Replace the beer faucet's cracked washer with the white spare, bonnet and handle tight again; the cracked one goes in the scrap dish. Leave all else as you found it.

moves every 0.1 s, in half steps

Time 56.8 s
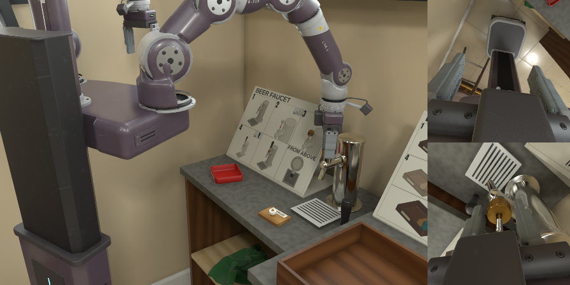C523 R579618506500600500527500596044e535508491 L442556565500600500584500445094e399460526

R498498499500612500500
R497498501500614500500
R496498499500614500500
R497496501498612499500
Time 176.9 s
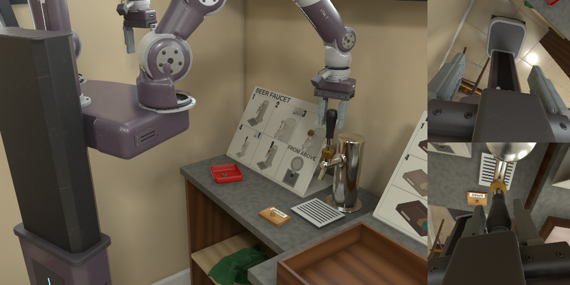C523 R579596506500600500586500449042e528494489 L442556565500600500584500445094e399460526

R497498501500388500500
R497498498500390500500
R497498498500388500500
R497496498500388500500
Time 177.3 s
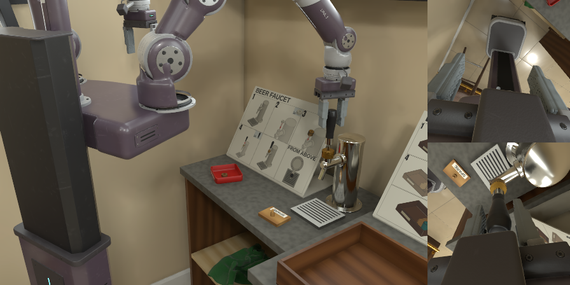C523 R579596506500600500596500528042e528494489 L442556565500600500584500445094e399460526

R497496501500388500500
R497498501500388500500
R497498498500388500500
R497498498500388500500
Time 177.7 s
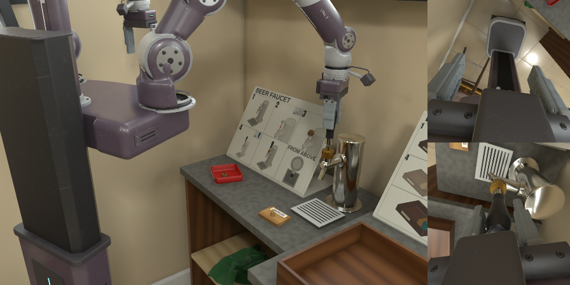C523 R579596506500600500546500589042e528494489 L442556565500600500584500445094e399460526

R497498498502396501500
R497498501502434501500
R498496499501474498500
hold
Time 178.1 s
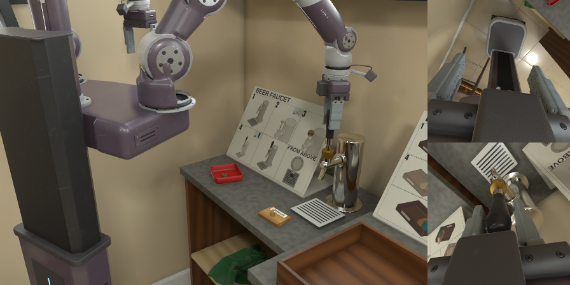C523 R580596506500600500497500600042e528494489 L442556565500600500584500445094e399460526

hold
R496498499500502500460
R496498499500502500460
R496498499500500500463
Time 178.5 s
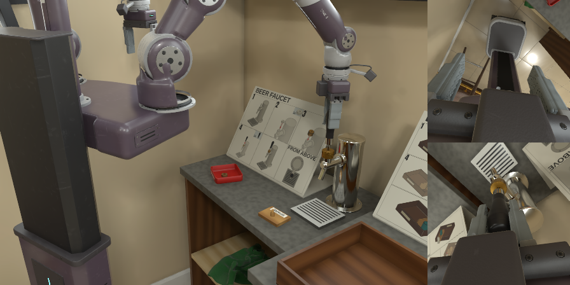C523 R579596506500600500498500600030e528494489 L442556565500600500584500445094e399460526

hold
R496498499500508500500
R496498499500546500500
R496498499500586500500
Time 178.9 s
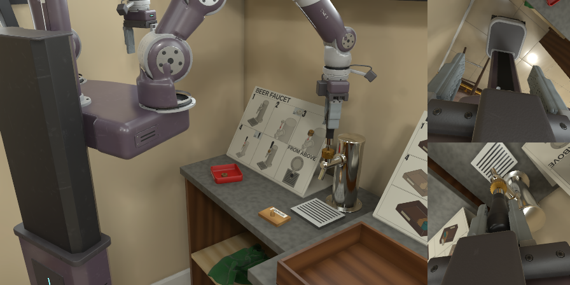C523 R579596506500600500510500600030e528494489 L442556565500600500584500445094e399460526

R496498499500608500500
R496498499500612500500
R497498501500612500500
R497498501500612500500
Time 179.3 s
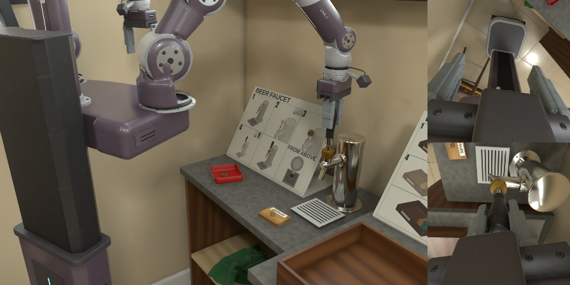C523 R579596506500600501578500563030e528494489 L442556565500600500584500445094e399460526

R497498501500614500500
R497498501500614500500
R497498501498612499500
R497498501498612499500
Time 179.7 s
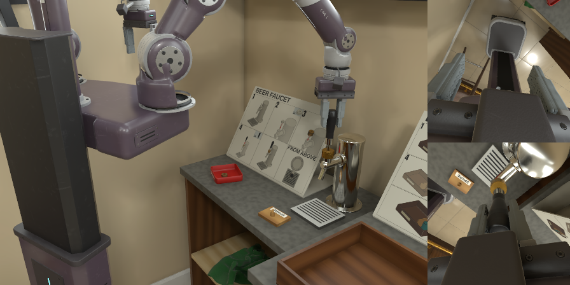C523 R579596506500600500599500487030e528494489 L441556565500600500584500445094e399460526

R497498501500614500500
R499498502500612500500
R499498502500612500500
R500498500500612500500
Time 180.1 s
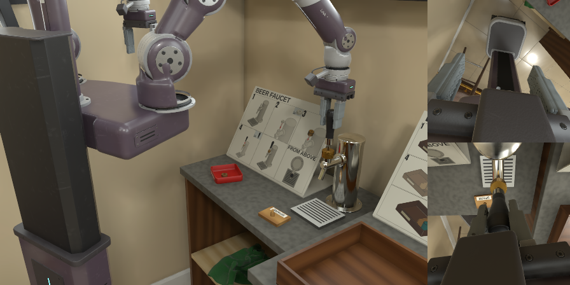C523 R579596506500600500558500418030e528495489 L441556565500600500584500445094e399460526

R500498500498612499500
R500498500498612499500
R500498500499612497500
R500498500498612499500
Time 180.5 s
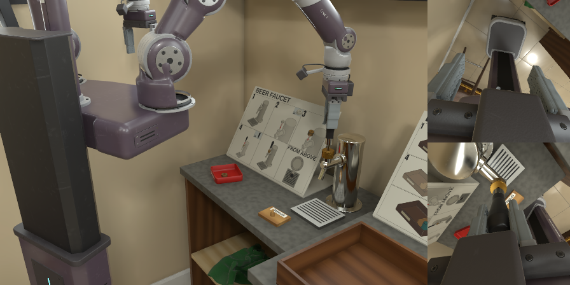C523 R579596506500600501481501402030e528494489 L441556565500600500584500445094e399460526

R500498500498612499500
R499498497498612499500
R499498497498614499500
R499498497500614500500
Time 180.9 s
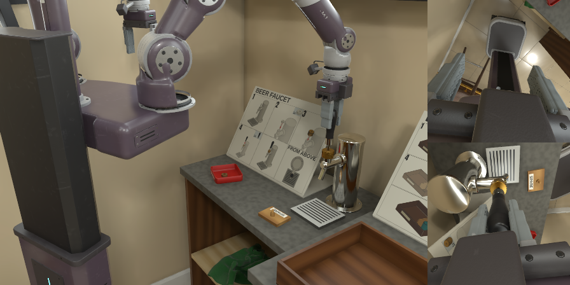C523 R579596506500600500415500447030e528494489 L441556565500600500584500445094e399460526

R498498499500612500500
R498498499500612500500
R498498499500612500500
R498498499498614499500
